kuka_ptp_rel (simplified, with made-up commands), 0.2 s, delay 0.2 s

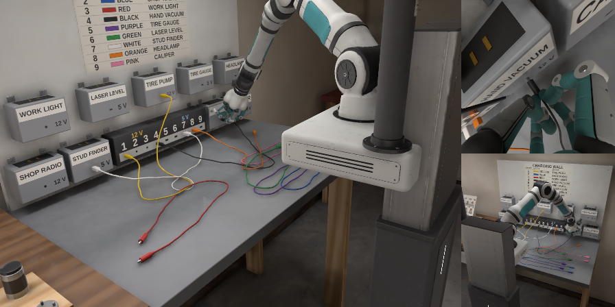R joints 26 50 87 -137 -17 -60, 735 -274 73, 53 -4 -85, -84 6 -53, 15, tips 0 28 100, 25 -9 109, 8 3 140, -9 5 141, -25 -9 108. Torso joints 752. Base. Camera -283 916 526, 60 -71 -36, -77 -63 -5

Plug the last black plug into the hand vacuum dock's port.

PTP_REL {A1 -0.05, A2 0.12, A3 -0.21, A4 -0.24, A5 -0.04, A6 0.29}
GRIP(1.1)
